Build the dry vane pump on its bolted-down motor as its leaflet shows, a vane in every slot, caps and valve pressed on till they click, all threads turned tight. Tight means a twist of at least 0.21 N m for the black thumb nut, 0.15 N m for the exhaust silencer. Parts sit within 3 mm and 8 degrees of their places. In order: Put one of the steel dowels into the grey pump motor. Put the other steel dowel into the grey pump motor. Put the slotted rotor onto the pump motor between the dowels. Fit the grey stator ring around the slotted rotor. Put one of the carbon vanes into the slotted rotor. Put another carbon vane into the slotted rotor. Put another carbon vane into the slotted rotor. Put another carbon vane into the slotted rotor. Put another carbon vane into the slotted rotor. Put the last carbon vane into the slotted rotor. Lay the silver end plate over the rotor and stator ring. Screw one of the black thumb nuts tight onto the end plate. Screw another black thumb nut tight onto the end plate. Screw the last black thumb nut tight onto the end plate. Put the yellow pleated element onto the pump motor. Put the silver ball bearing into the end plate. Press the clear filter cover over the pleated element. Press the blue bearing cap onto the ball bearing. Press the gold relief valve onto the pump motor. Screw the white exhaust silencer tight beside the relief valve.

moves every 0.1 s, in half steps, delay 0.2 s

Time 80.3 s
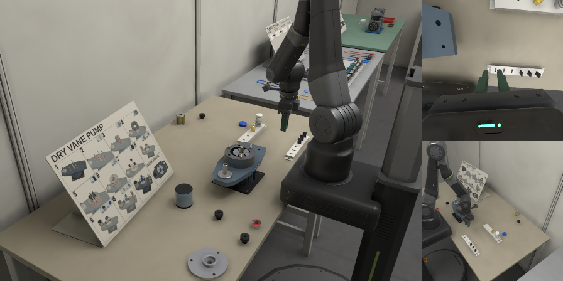C529 R573676583499600499537502593020e575532545

R562530551503518497500
R548536541
R536538530
R520536516
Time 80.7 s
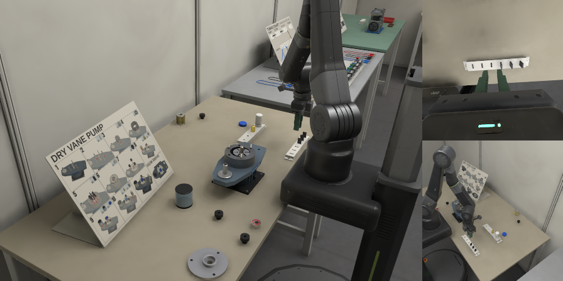C529 R588683596500600499549501587020e580537561

R508526506500502500500
R503512501
hold
hold
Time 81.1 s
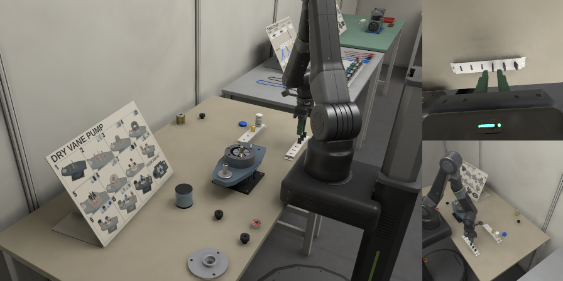C529 R592689600500600499550501587020e582543571

hold
hold
R499498496
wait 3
R499514498
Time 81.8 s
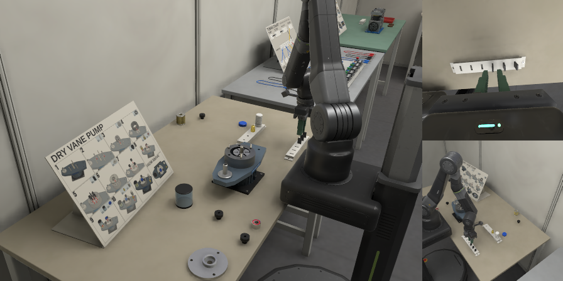C529 R592689600500600499550501587020e582543572

R499528498502500499500
R499530498
R499524496
R501514497
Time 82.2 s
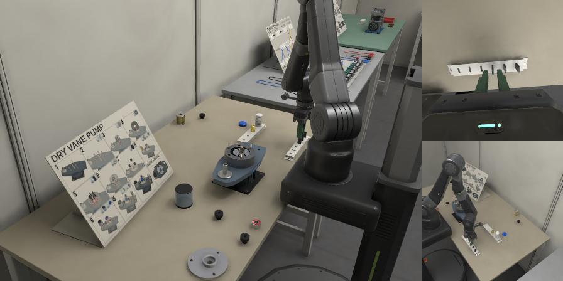C529 R592694600500600500550500587020e580547576

R501504497
hold
R499498498500500500480
hold
hold
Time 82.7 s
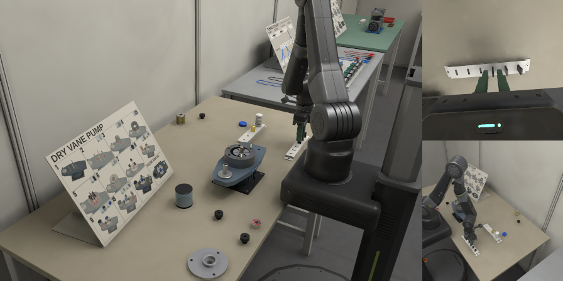C529 R592696599500600500550500587020e580548578

hold
hold
hold
hold
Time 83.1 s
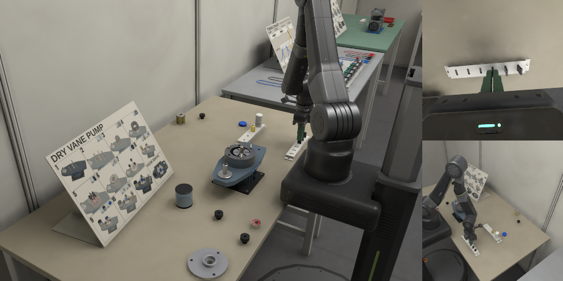C529 R592696600500600500550500587003e580548578

hold
R499474496
R493446492500502500500
R471430472500510500500
R449428450500524500500
R432436432500544500500
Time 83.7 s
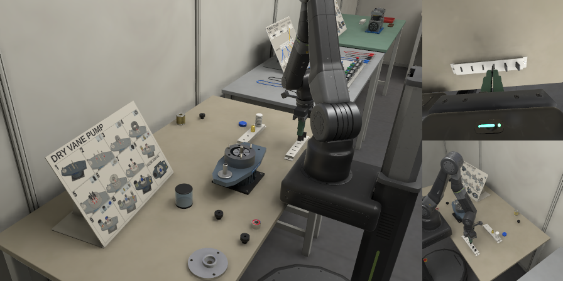C529 R589686597500600500553500585003e580540567

R421446423500558500500
R415452417499562503500
R414454415499560503500
R414456415499558503500
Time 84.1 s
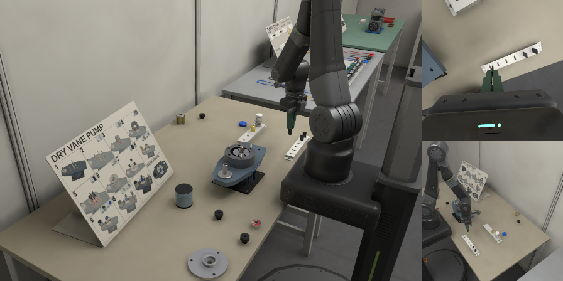C529 R575675583501600501578499562003e577533548

R411456414499556503500
R411454414499558503500
R412456416497560503500
R415460417497568503500
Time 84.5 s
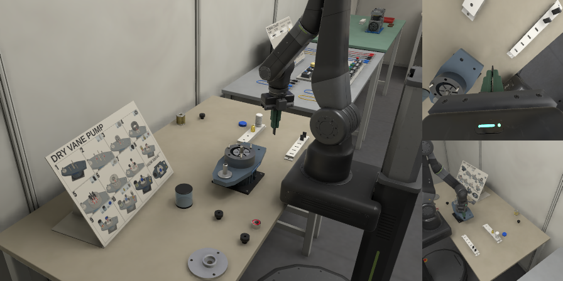C529 R554663562501600502599499517003e582526522

R415466419498576501500
R428478432498572501500
R441490444497560503500
R448500452497534503500
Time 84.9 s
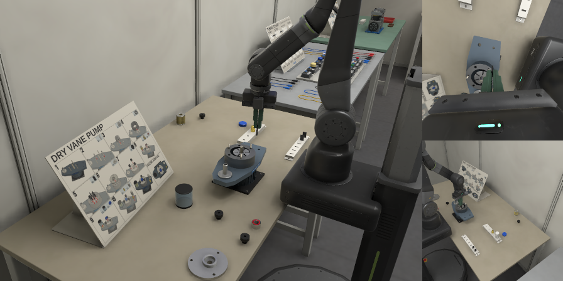C529 R538656547501600501595499470003e586526516

R450512454
R457532460500502500500
R467546471
R482548485
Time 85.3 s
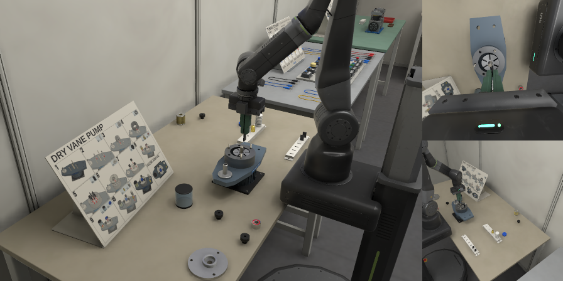C529 R527658536500600501587500451003e581526515

R494540494
R499522498
hold
hold
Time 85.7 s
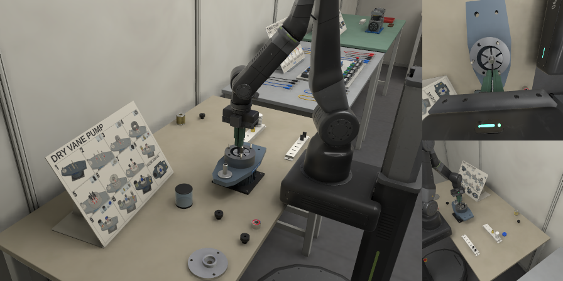C529 R523667533500600500587500450003e566529514

hold
hold
R501500502
R501500504
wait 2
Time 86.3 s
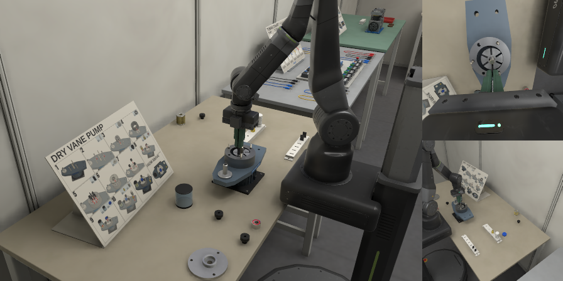C529 R523667533500600500587500450003e566529515

hold
R502500499
R502504499498500501500
R502508499
R500510500
R502510499
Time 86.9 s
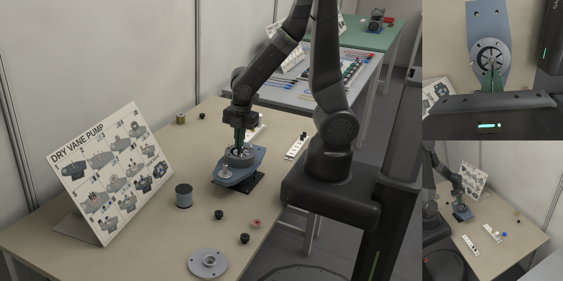C529 R523668533500600500587500450003e565529515

R502510499
R501510502
R501510502
R502510499
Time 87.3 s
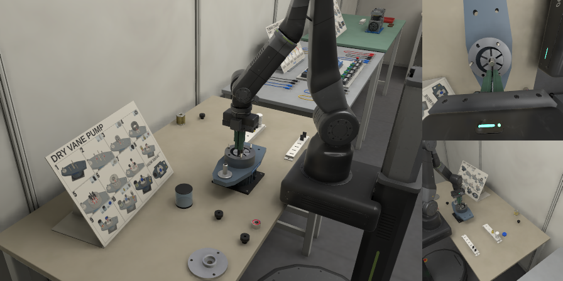C529 R523670533500600500587500450003e563530515

R502510499
R502512499
R502512499
R500510500
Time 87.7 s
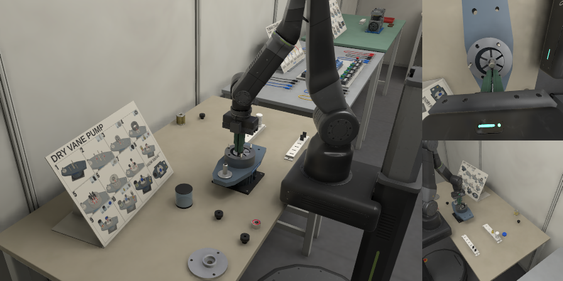C529 R524673533500600500587500450003e559531515

R501510502
R503508501
R502504499
hold
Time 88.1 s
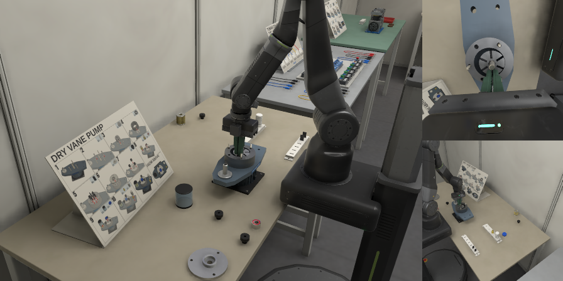C529 R524676533500600500587500450003e556532515

hold
R500500500500500500510
hold
hold
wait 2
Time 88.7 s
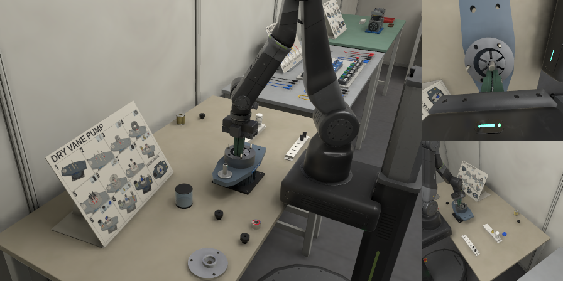C529 R523676533500600500587500450003e556532515

hold
hold
hold
R503498501
R503482503
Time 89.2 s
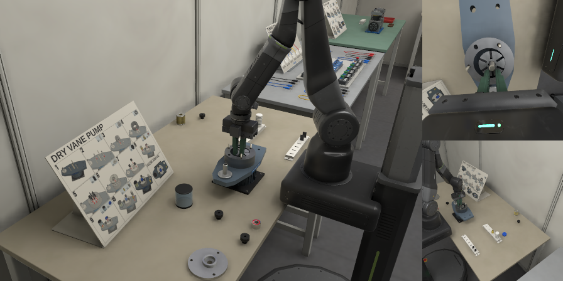C529 R523676533500600500587500450013e556532515

R506458506
R529450528500494500500
R559456556500486500507
R576478573500464500500
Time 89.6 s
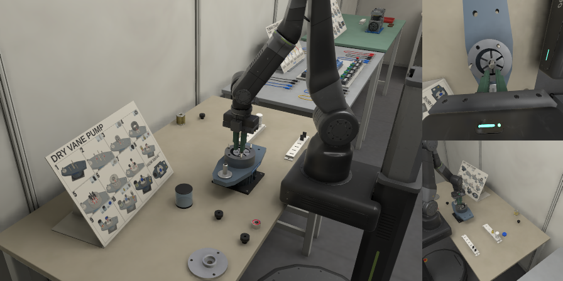C529 R526669536500600500588500452013e566529516

R580502580500438500500
R582520584502430499500
R587526587502436499500
R589530588502442499500
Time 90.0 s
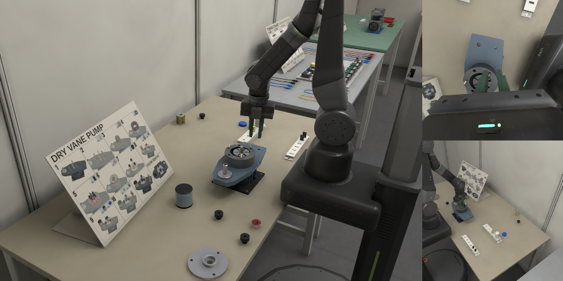C529 R543668553499600499599501489020e574528522

R590530590502446499500
R590530590503446497500
R590530590503444497500
R589530588502444499500
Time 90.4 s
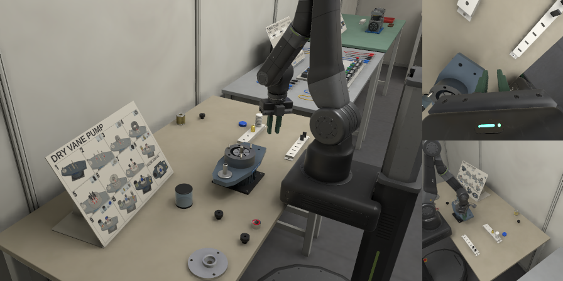C529 R563674573499600499595501531020e572530538

R589530588502446499500
R589530588503446497500
R589530588503444497500
R576528573501450497500
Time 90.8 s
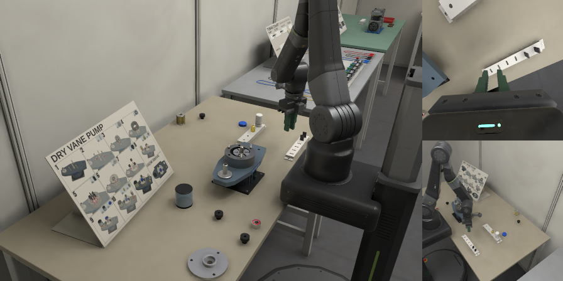C529 R582681592499600499574501567020e578536558

R556526553501460497500
R537526534502474499500
R522528522
R512520511
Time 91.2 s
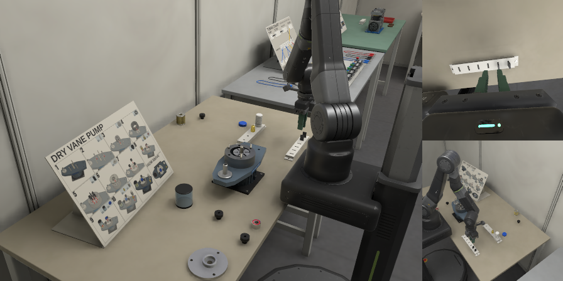C529 R595687605499600500551501586020e584543571

hold
hold
hold
hold
